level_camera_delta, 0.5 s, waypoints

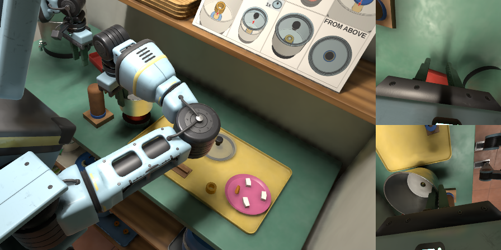R -122 625 701, 8 99 10, -58 13 -81, 4. L -306 657 938, 0 100 0, -77 0 64, 40. Base. Camera 1505, 8 71 70, 99 -12 0

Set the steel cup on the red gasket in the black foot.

R500514515500500500496 L500500500 B500500500
